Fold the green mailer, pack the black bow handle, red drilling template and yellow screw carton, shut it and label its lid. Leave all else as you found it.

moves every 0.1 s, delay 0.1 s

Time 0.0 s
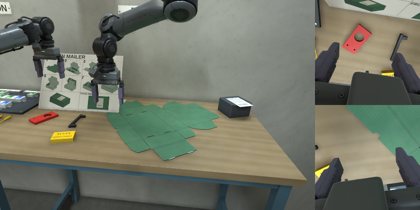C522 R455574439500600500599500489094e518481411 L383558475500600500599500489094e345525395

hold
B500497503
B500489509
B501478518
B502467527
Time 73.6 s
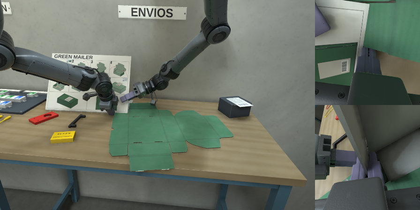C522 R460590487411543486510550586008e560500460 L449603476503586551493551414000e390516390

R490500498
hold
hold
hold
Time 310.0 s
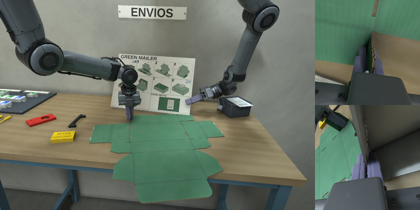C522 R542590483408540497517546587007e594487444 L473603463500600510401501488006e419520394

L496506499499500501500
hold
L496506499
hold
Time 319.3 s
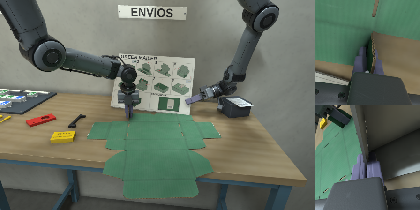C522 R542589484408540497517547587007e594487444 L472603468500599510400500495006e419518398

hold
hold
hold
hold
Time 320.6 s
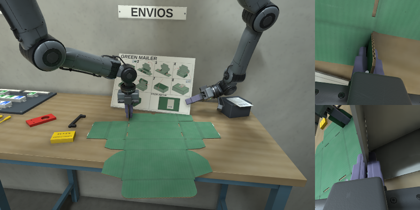C522 R542589484408539497517547587007e594487444 L471603468500599511400500496006e419518399

L497507499
L497507499498501500500
hold
hold
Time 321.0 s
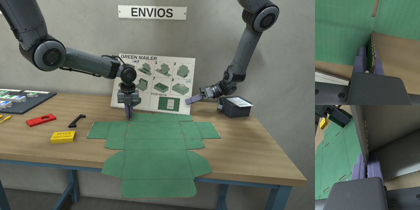C522 R542589484408539497517547587007e594487444 L471603468501599511400501497006e419518399

hold
L498507499
hold
L498507499
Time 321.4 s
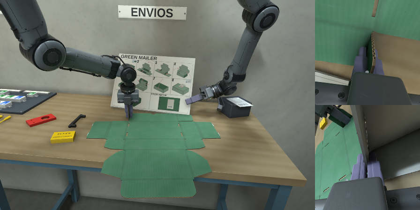C522 R542589484408539497517547587007e594487444 L471603468500599510400501497006e419518399

hold
L498507499e505499501
L498507499498501501500e506499501
hold
L498507499
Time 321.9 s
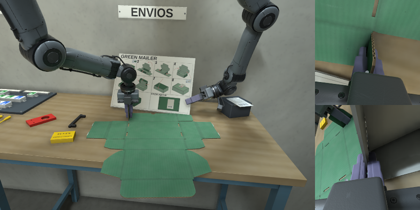C522 R542589484408539497517547587007e594487444 L471603469500599511400500497006e420518398

hold
hold
hold
hold
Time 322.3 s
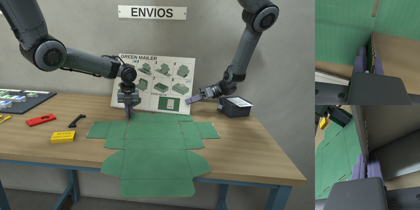C522 R542589484408539496517547587007e594487444 L471603469500599511400500498006e420518398

hold
L497507498
hold
hold
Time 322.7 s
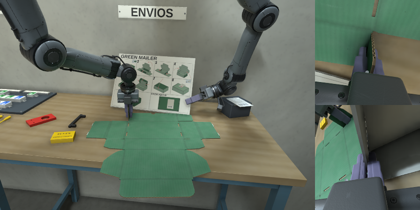C522 R542589484408539496517547587007e594487444 L471603469500599511400500498006e420518398

hold
hold
hold
L497507498
hold
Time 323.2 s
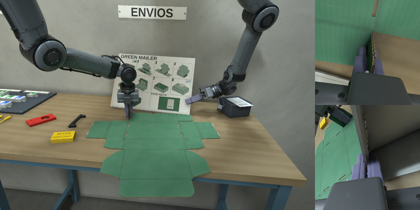C522 R542589484408539496517547587007e594487444 L471603469500599511400501498006e420518398

L498507499498501501500
hold
hold
hold
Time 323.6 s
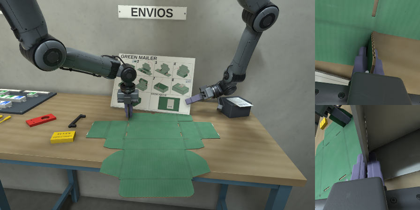C522 R542589484408539496517547587007e594487444 L471603469500599511400500498006e420518398

hold
L498508499
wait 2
L498508499
L498508499498501501500
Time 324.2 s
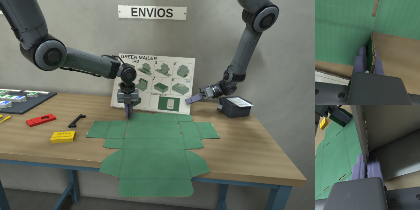C522 R542589484408539496517547587007e594487444 L471603469500599511400500498006e420518399

hold
hold
L498508499
hold
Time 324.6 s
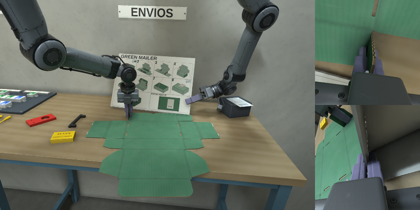C522 R542589484408539496517547587007e594487444 L471603470500599511400500499006e420518399

hold
hold
L498508498
hold
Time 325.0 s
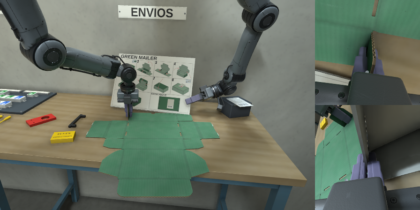C522 R542589484408539496517547587007e593487444 L471603470500599511400500499006e420518399

hold
hold
L497508497
hold
hold
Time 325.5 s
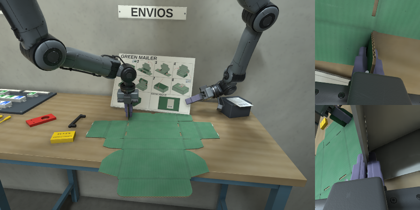C522 R542589484408539496516547587007e593487444 L471603470500599512400500499006e419518399

hold
L497508498
hold
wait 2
L498508498497501501500
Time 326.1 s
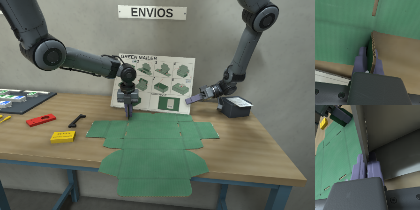C522 R542589484408539496517547587007e593487444 L471603470500599512400500499006e419518399

hold
hold
L498508499
hold
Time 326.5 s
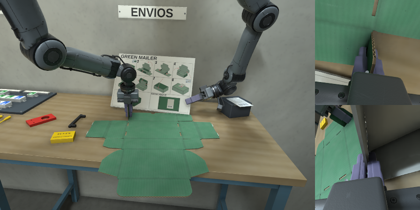C522 R542589484408539496517547587007e593487444 L471603470500599512400500499006e420517399

hold
hold
L497508499
L497508499497501501500
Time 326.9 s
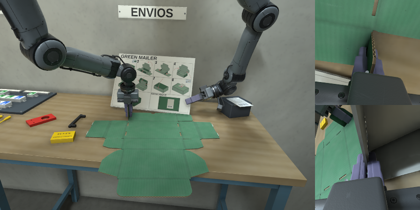C522 R542589484408539496517547587007e593487444 L471603470500599511400500499006e420517399

hold
hold
hold
hold
hold
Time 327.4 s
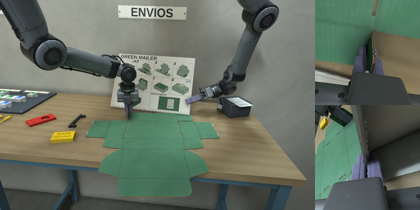C522 R542589484408539496517547587007e593487444 L471603470500599511400500499006e420517399

hold
R499503498 L497508498498500501500
R499502498
L497508497
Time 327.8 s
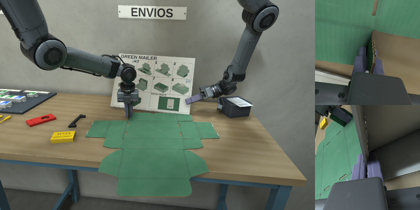C522 R542589484408539496517547587007e593487444 L471603470500599512400500499006e420517399

R499501498
L497508496
R499501499
hold
hold
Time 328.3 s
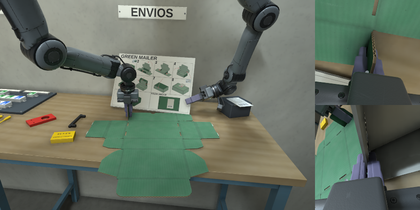C522 R542589484408539496517548586007e594487444 L471603470500599511400500499006e420517399

L497508497498501501500
hold
hold
hold
hold
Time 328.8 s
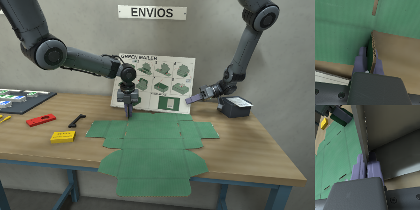C522 R542589484408539496517547586007e594487444 L471603470500599511400500499006e420517399

L497508498
hold
hold
hold
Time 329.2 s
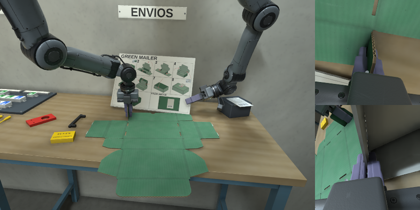C522 R542589484408539496517548586007e594487444 L471603470500599511400500500006e420517399

L497508498498501501500
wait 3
L497508499
hold
hold
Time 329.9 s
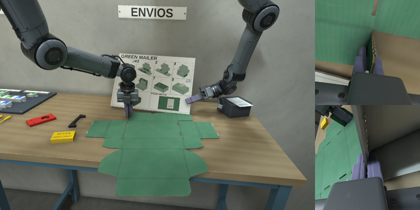C522 R542589484408539496517548586007e594487444 L471603470500599510400500500006e420517400

hold
L497508498499500501500
hold
hold
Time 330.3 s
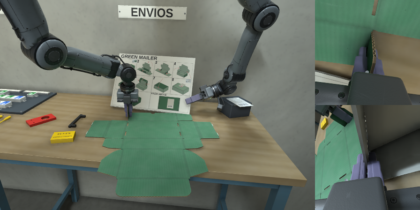C522 R542589484408539496517548586007e594487444 L471603470500599511400500500006e420517400

L497508498
hold
hold
L497508498498501501500
hold
L497508499
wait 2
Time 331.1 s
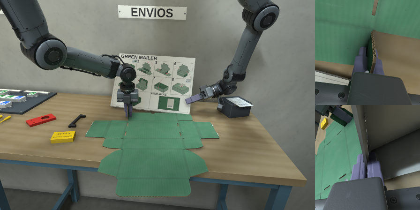C522 R542589484408539496517548586007e594487444 L471603470501599510400501500006e420517400

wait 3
L497508500
L497507500499501501500
hold
hold
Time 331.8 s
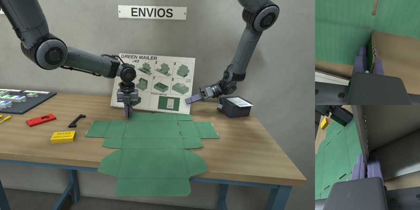C522 R542589484408539496517548586007e594487444 L471603470501599510400501500006e420517400

hold
L497507501499502501500
hold
hold
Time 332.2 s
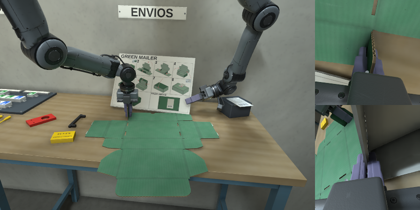C522 R541589484408539496517548586007e594487444 L471603470501599510400501501006e420517400

hold
hold
L497507500
L497507499499500501500
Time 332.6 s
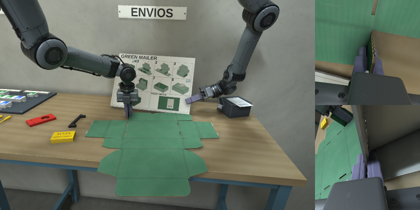C522 R541589484408539496517548586007e594487444 L471603470501599510400501501006e420517400

L497507498
hold
L497508497
L497508497499501502500
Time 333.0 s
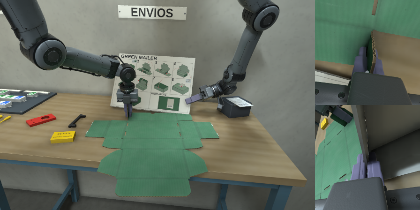C522 R541589484408539496517548586007e594487444 L471603470501599511400501500006e419517399

hold
L497508497498501501500
hold
hold
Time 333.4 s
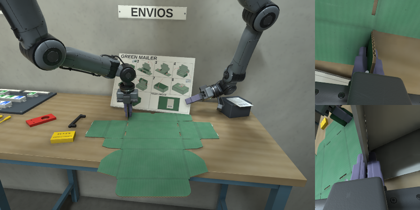C522 R541589483408539496517547586007e594487444 L471603470501599511400501500006e419517399

hold
R500501500
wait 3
L497508498
hold
hold
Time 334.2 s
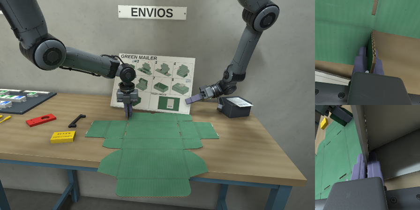C522 R541589483408539496517547586007e594487444 L471603470501599511400501500006e419517399

hold
hold
hold
hold
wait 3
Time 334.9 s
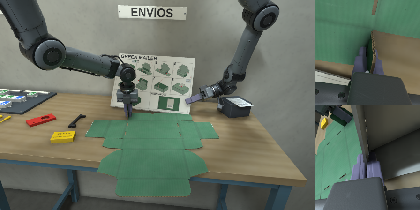C522 R541589483408539496517547586007e594487444 L471603470501599511400501500006e419517399

hold
hold
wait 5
L497508499
hold
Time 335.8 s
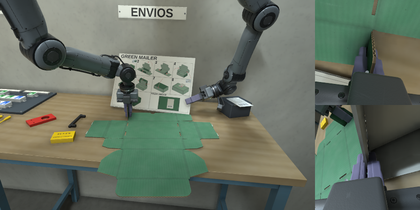C522 R541589483408539496517548586007e594487444 L471603470501599511400501500006e419517399

hold
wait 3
L497508500
hold
hold
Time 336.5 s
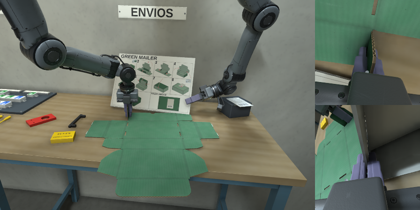C522 R541589484408539496517548586007e594487444 L471603470501599511400501500006e420517400

hold
hold
L497508500499502501500
hold
L497507501
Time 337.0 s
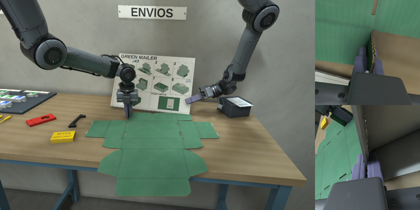C522 R541589484408539496517548586007e594487444 L470603470501599511400501501006e420517400

hold
hold
hold
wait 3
R500502500 L497507500500501502500
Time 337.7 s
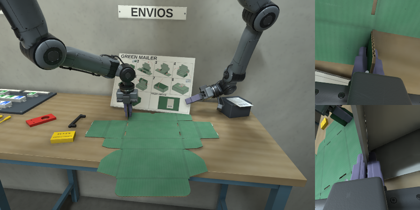C522 R541589483408539496517548586007e594487444 L470603471501599511400501501006e419517400

R500503500 L497507499501500502500
R500504500
R500504500 L497508498500501501500
R500504500 L497508498501501501500
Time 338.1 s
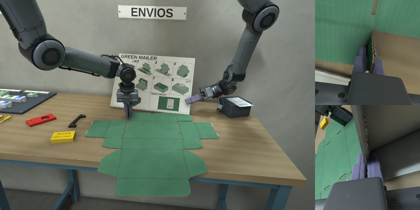C522 R541589483408539496516547587007e594487444 L470603470501599512400501501006e419517399

R500505500 L497508497501501501500
hold
hold
L497508498
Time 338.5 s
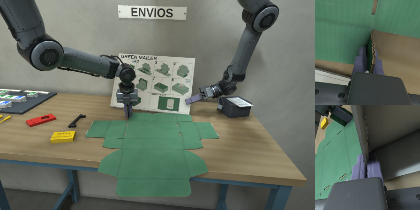C522 R541589483408539496516547587007e593487444 L470603470501599514400501500007e418518399

hold
hold
hold
hold
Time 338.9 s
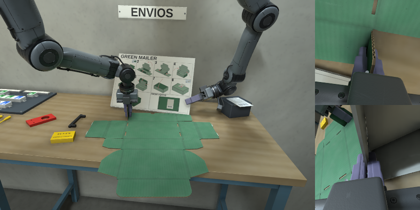C522 R541589483408539496516547587007e593487444 L470603470501599514400501500007e417518398

hold
hold
L498508499
hold
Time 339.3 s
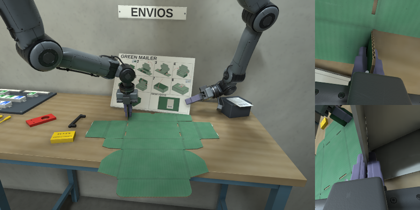C522 R541589483408539496516547587007e593487444 L470603470501599514400501500007e417518398

hold
L498508499500502501500
hold
hold
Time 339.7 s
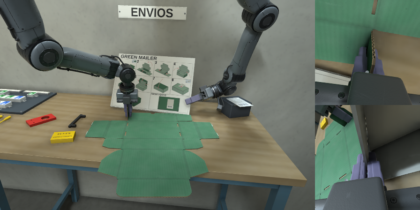C522 R541589484408539496516547587007e593487444 L470603470501599515400501500007e418518399

hold
hold
hold
hold
L497508499499501501500
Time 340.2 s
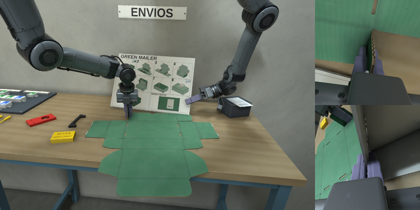C522 R541589484408539496516547587007e593487444 L471603470501599515400501500007e417518399

L497508499499500501500
hold
hold
hold
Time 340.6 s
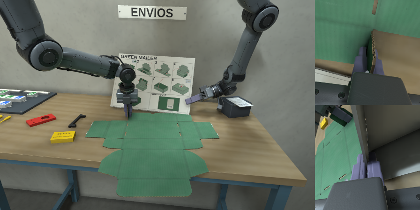C522 R541589484408539496516547587007e593487444 L470603470501599515400501500007e417518398

hold
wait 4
L497508499499502501500
L497508500
hold
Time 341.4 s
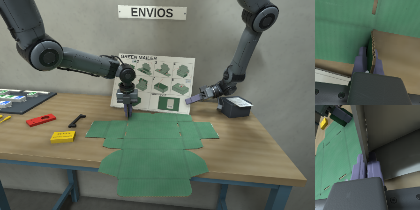C522 R541589484408539496516547587007e593487444 L470603470501599514400501500007e418518399

hold
hold
hold
hold
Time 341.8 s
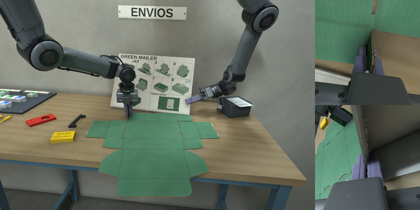C522 R541589484408539496516547587007e593487444 L470603471501599514400501500007e418518399

L497508501
hold
L497508501500502502500
hold
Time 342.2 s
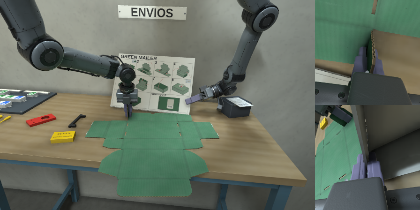C522 R541589484408539496516547587007e593487444 L470603471501599514400501500007e418518399

hold
L497508501
hold
hold
